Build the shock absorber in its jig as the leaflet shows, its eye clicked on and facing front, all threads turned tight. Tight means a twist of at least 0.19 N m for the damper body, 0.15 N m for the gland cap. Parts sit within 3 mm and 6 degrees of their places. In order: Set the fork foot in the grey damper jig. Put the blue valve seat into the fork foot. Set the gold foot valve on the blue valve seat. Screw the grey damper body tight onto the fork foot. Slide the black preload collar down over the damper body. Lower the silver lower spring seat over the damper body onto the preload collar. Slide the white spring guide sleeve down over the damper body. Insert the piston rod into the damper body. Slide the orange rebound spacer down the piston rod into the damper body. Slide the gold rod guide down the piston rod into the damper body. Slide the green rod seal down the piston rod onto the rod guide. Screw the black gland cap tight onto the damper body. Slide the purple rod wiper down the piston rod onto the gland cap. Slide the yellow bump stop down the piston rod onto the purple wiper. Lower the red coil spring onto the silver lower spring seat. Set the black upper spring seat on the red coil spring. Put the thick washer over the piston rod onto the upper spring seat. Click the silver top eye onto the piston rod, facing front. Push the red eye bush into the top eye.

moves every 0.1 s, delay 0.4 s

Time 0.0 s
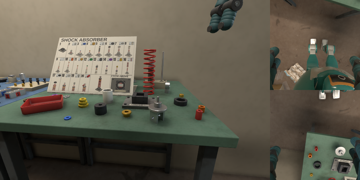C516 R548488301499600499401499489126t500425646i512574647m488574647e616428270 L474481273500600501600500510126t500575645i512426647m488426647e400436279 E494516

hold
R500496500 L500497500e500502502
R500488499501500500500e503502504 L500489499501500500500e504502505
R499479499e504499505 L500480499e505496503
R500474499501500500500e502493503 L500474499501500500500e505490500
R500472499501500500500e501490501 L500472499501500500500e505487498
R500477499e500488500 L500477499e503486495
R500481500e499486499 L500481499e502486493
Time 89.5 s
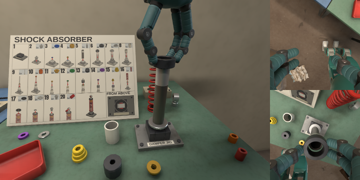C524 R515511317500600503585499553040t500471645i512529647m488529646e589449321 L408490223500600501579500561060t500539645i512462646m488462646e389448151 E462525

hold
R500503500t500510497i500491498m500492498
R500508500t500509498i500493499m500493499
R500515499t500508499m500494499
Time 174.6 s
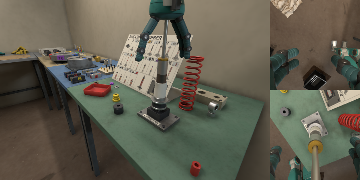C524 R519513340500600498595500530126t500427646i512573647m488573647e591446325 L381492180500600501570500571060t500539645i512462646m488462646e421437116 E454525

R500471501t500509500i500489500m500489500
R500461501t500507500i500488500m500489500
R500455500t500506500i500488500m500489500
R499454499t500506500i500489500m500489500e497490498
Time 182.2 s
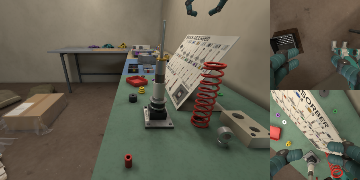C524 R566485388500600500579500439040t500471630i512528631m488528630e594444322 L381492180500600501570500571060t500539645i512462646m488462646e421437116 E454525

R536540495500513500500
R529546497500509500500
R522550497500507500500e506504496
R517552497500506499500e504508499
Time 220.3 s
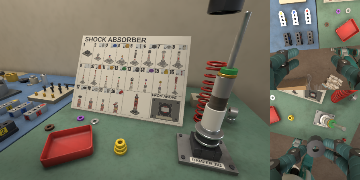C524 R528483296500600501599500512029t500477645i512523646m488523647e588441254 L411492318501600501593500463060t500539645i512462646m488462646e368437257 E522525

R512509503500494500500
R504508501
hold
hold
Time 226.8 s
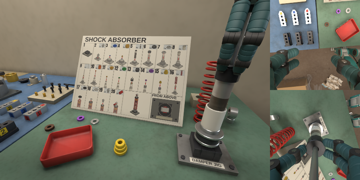C524 R542511304499600502435501424028t500476645i512522646m488522646e595447251 L411492318501600500593500463060t500539645i512462646m488462646e368438257 E522525

R500500500501550502500
R501500500501531501500
R500500499500511500500
hold
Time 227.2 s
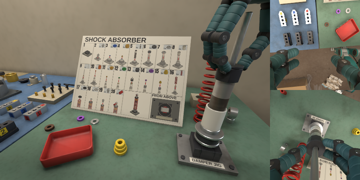C524 R542511304499600503400499495028t500476645i512522646m488522646e595445251 L411492318501600501593500463060t500539645i512462646m488462646e368438257 E522525

R500500500
R500500500500501500500t500519493i500486496m500485495
R500500500500503500500t500507498i500495499m500495499
R500500500500505500500t500499500i500501500m500501500
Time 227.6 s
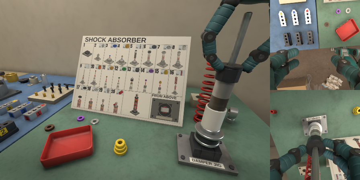C524 R541511304499600503405498532028t500477645i512522646m488522646e595443250 L411492318501600501593500463060t500539645i512462646m488462646e368438257 E522525

R500500500500506500500t500498500i500502500m500502500
Rt500497500i500503500m500503500
R500501500500490499500t500496500i500504500m500503500
R501501500500475499500t500494500i500507500m500506500
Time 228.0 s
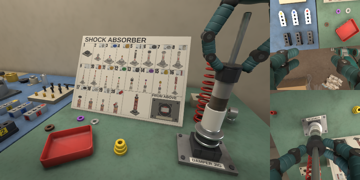C524 R541511304499600503406498535030t500476645i512523646m488523647e594443250 L411492318501600501593500463060t500539645i512462646m488462646e368438257 E522525

R500500500500460499500m500505500
R500499501500451499500m500503500
R499500501500447498500i500501500
R499501500500446498500
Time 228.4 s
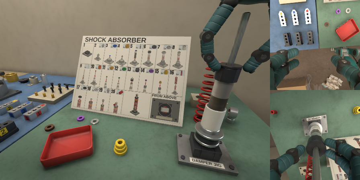C524 R541511304500600503404499528038t500472646i512526646m488527647e594443251 L411492318501600501593500463060t500539645i512462646m488462646e368438257 E522525

R499500500500446498500
R500500500499446498500
R500500500499446498500e500503501
R499500501500446498500
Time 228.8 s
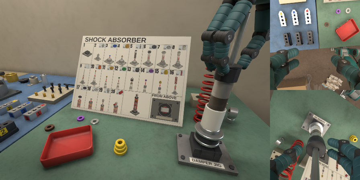C524 R541511304499600503410501457046t500468646i512531647m488531647e595446251 L411492318501600501593500463060t500539645i512462646m488462646e368438257 E522525

R499500500500446498500
R500500500500446498500
R500500500500446499500
R499500500500446499500
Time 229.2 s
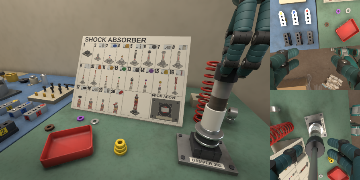C524 R541511304499600502469502405046t500468646i512531647m488531647e595448252 L411492318501600500593500463060t500539645i512462646m488462646e368438257 E522525

R499500499500446498500
R499500499500446498500
R500500500499446498500
R500500500499446498500
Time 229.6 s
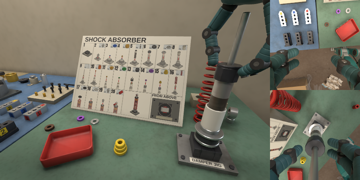C524 R541511304499600503548503412046t500468646i512531647m488531647e596451252 L411492318501600501593500463060t500539645i512462646m488462646e368438257 E522525

R500500499500446498500
R500500499500446499500
R500500500500446499500e501501500
R500501500500446498500
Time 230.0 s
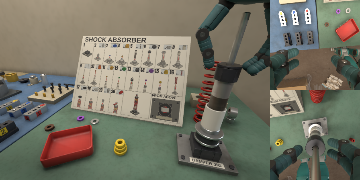C524 R541511304499600502597501475046t500468646i512531647m488531647e596453252 L411492318501600501593500463060t500539645i512462646m488462646e368438257 E522525

R500500499500446498500
R500499499500446498500
R501500500500446498500
R501500500499446498500
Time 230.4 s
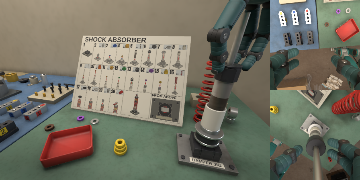C524 R541511304499600503585499553046t500468646i512531647m488531647e597455252 L411492318501600500593500463060t500539645i512462646m488462646e368437257 E522525

R500500500499446498500
R500500501500448499500
R501500500500455499500
R501500500500465499500
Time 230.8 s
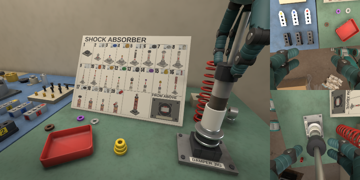C524 R541511304499600503520497598046t500468646i512531647m488531647e597456252 L411492318501600501593500463060t500539645i512462646m488462646e368437257 E522525

R500500500500480499500
hold
hold
R500500500498500500500t500504500i500496500m500495500
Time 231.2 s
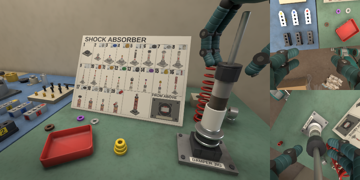C524 R541511304499600503451497587046t500468646i512531647m488531647e597458253 L411492318501600501593500463060t500539645i512462646m488462646e368437257 E522525

R499500500497500499500t500505500i500495500
Rt500505500i500495500m500494500
Rt500505500i500495500m500494500
Rt500505500i500495500m500494500
